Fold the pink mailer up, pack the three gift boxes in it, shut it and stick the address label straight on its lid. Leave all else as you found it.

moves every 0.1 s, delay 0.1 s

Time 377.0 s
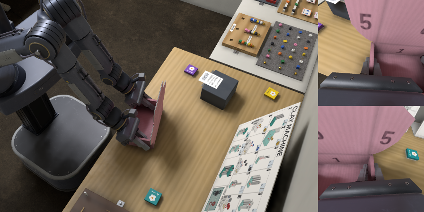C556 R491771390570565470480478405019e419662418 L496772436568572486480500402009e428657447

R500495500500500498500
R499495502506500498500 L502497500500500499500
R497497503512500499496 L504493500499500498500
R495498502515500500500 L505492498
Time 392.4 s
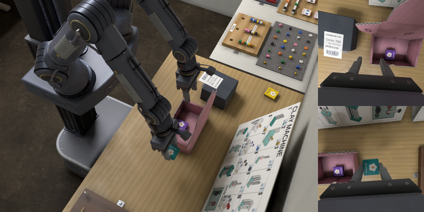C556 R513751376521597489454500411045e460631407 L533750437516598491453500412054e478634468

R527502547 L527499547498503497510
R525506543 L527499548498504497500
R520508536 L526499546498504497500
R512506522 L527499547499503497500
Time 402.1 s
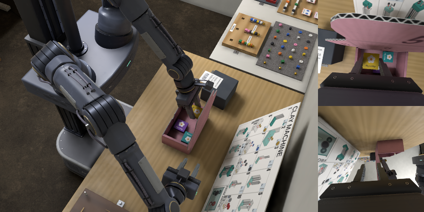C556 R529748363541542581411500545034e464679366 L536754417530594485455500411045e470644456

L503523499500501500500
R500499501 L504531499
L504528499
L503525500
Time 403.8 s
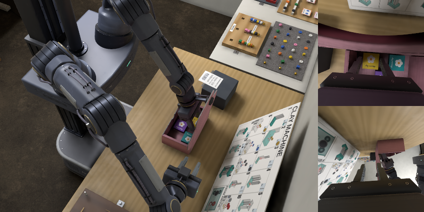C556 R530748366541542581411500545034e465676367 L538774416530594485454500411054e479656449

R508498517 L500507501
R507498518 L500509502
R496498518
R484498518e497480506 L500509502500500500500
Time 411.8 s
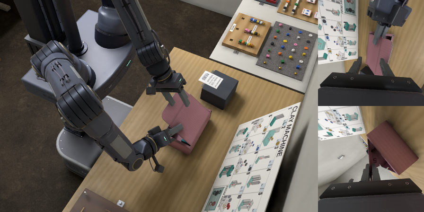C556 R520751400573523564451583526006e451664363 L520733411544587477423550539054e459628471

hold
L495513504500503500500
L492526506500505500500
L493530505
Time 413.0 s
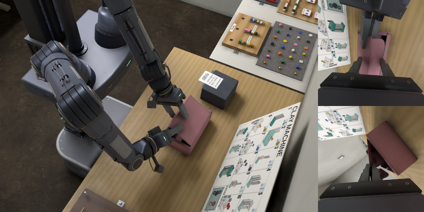C556 R520752400573524564451584525006e451664363 L522753410543587476424549543054e464640458

R496506503496499491500 L504502499
R495508504495499490500 L500501501
R495508504494499491500e502515495 L498500502499500499500
R496506504496499494500 L495501503
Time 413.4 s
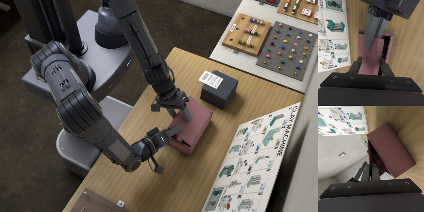C556 R520754400576518562462590520006e451669360 L523755409543587476424549543054e464641457

L492503503
L493505503
L497506501
L500506501
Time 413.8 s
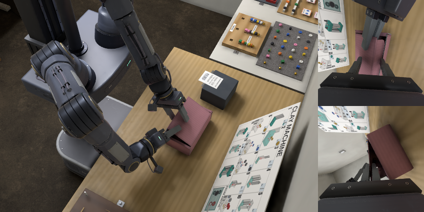C556 R519754401577517562466592517006e451670360 L520757410543587476424550543054e462642456

L500505501
hold
hold
R498499501501499501520
R498498501
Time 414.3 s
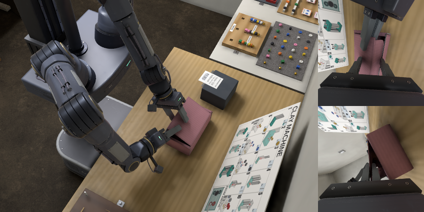C556 R519755401577517562466592517006e451670360 L521757411543587476424550543053e462642456

R498497501
R498496501
R496496499
R493497496
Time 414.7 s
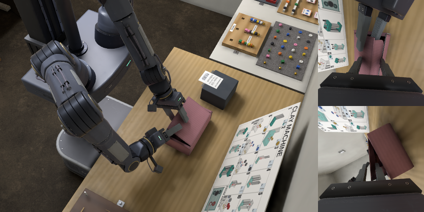C556 R519754401576517563465592517026e451669361 L521757410543587476424550543053e462642456

R487497490
R482495486
R477493482
R475494480 L499505501501500501500
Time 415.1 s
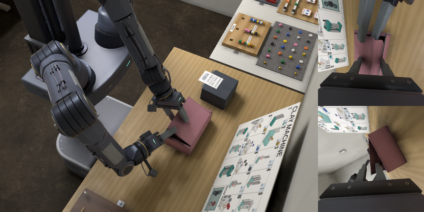C556 R512752395576517563465592517026e446666359 L521757410543587476424550543054e462642456

R482495476499502502500 L500506500504500506500
R492496476498503505500 L500508500507500513509
R498496478497505510500 L501507500509500517500
R499496483497507514500 L500506500510500517519
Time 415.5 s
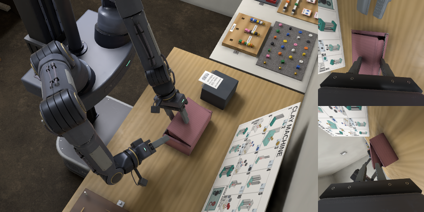C556 R507751386577522560461590517026e442663359 L521758410533593481419538546054e471641458

R500496486496508516500 L498507501509500515500
R500496486495508517474 L496509503507500514500
R501495487495508516500 L496512504504500509500
R502494486496508516500 L497514504
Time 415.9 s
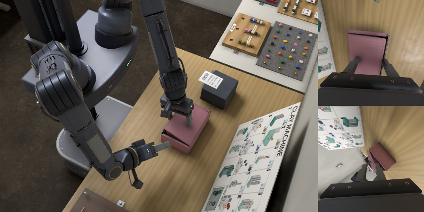C556 R507749379575545548441579517026e441649367 L521760410513599492414515549072e491644463

R504493488496508516500 L497514504
R506492488496508516500
R508491491496508516500
R508491492496507514500 L498514504501500500500
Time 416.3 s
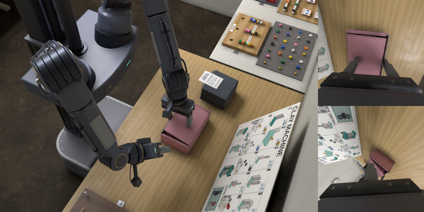C556 R509747374569562538429567520000e442642374 L520760410512599492414514549072e492644463

R505494496497505509500
R502496498498503505500
hold
hold
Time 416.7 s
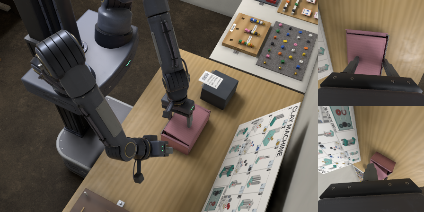C556 R511744372563571532422559523000e443636381 L520760410511599493414513549072e493645463

hold
hold
L499509503503500503500
L499506502505501507500
R500499501 L500505502507501510500
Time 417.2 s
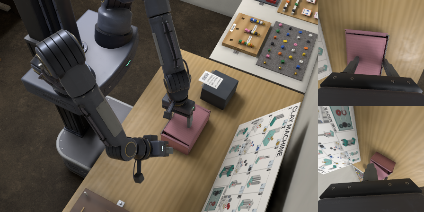C556 R511745372563571532422559523000e443636381 L520760410508600495413509549072e493645463

L499504502507501511500
L500504501504500508500
hold
L500506502501500501500
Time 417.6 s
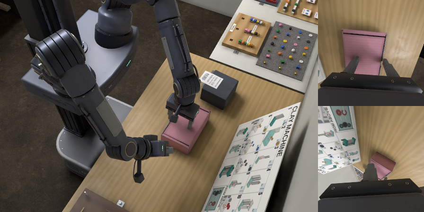C556 R511744372563571532422559523000e443636381 L520761410496600502413496550072e500650463

hold
hold
L498489504500501501500
L498474507498501500500
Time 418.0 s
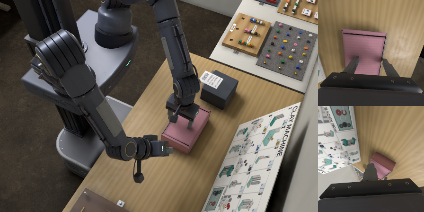C556 R511744372563571532422559523000e443636381 L520761410496600502413496550072e500650463

L500467513492504496500
L504473519487506493460
L508480524485507491460
L513486527484506491460
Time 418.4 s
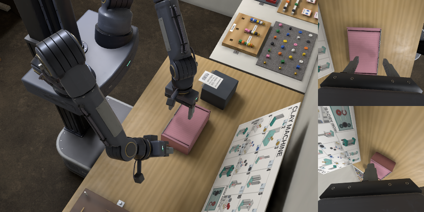C556 R511744372563571532422559523000e443636381 L522749417505599487418512556073e498636477

L514491529484506491500
R501500502500500501500 L515494530483506490500
R504500508499503506500 L514495530483505490461
R508499514497506512500 L515495530483505489500
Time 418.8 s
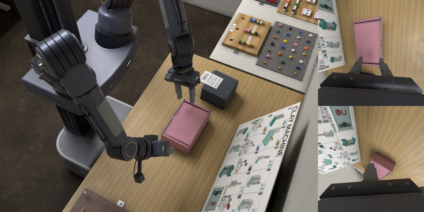C556 R512745373561573531421557524000e444635382 L528746428516592464426536557034e499629492

R511498519496507515500 L516495531484504489500
R511499519496508515500 L516495531484504488500
R511499518496508515500 L516495531484504488500e517504531
R511499517496508515500 L515496531484503488500
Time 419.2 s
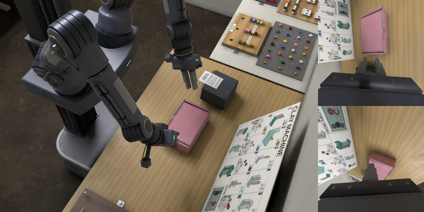C556 R516744379549584522414543529000e449631392 L533744440526579445435557551024e502627502

R511499518496508516500 L513497532484503488500
R511499517496508516500 L510499533484503487500
R511499517496508515500 L507501535484502486500
R511499517496508515500e530513551 L504503535485502486500
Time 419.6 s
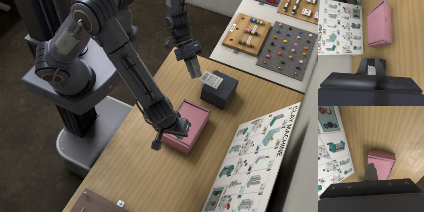C556 R520744386531594512410525536000e460630411 L538743453536560429449577539024e510631513

R511499518496508516500e529517550 L501505535485502486500
R511499518496508516500 L499506534486502486500
R510499517496508515500 L497508535486501485500
R509499515496507514500 L496508534487501484500
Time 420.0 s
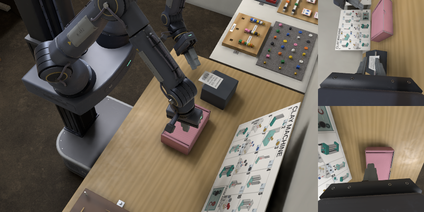C556 R525744394510599504411507545000e471637430 L539746468544536418467592523024e525645520

R505500510497505509500 L497510535488501485500
R502500504 L500513532489501486500
L505515514493501491500
L509515495
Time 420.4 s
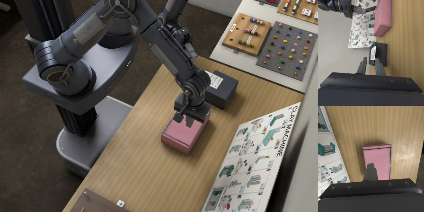C556 R528744397500600500414500550000e476643439 L538752481548513413488599508024e538671533

R498500499 L509510488
L504506492
hold
hold
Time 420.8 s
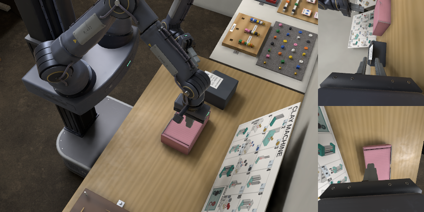C556 R527744397500600500413500550000e476642439 L541755478548512413488599507024e539674531

L499499500
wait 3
R498500499 L499499499
R498500498 L498499498
hold
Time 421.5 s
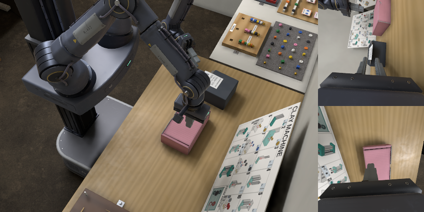C556 R527744397500600500413500550000e476642438 L541755478548512413488599508024e539674531

hold
hold
L502500493
L505502486
L507502480
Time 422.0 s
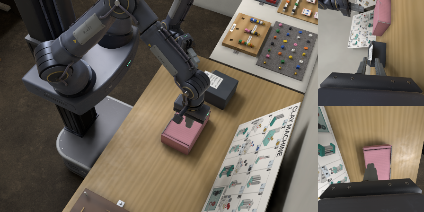C556 R527744397500600500413500550000e476642438 L542755476548512413488599508024e539674529

L508502480
L507502482
L506502485
L505501488
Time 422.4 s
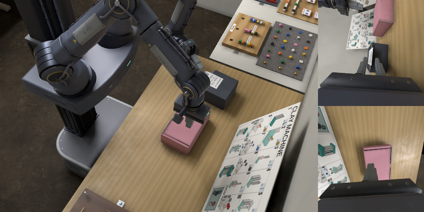C556 R527744396500600500413500550000e476642438 L545756468548512413488599508024e540674525

L504500489
L502500494
hold
hold
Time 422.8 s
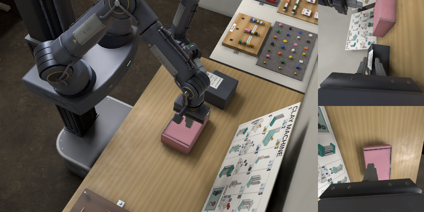C556 R527744397500600500413500550000e476642438 L547757465548512413488599508024e540674523

L499499500500500500476
hold
hold
hold
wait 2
